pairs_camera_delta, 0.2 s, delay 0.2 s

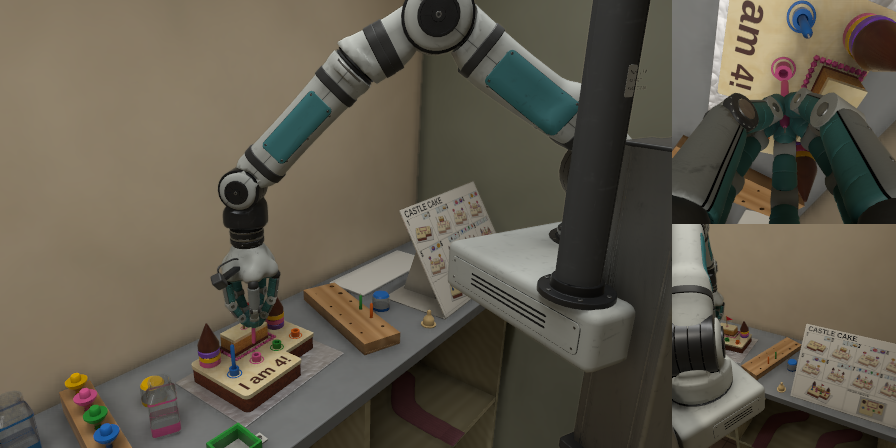R -155 176 906, 1 95 31, -28 -30 91, 1, tips 0 -9 147, 9 -3 148, 5 7 149, -4 7 149, -8 -2 149. Camera 1441, -1 -95 -31

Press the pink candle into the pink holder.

position x=+3 y=+4 z=+5 rotation rx=-0.1 ry=-0.1 rz=+0.2 grip=+5 thumb thumb_x=+0 thumb_y=+14 thumb_z=-9 index index_x=-18 index_y=+6 index_z=-12 middle middle_x=-15 middle_y=-18 middle_z=-15 ring ring_x=+13 ring_y=-18 ring_z=-14 little little_x=+20 little_y=+6 little_z=-14
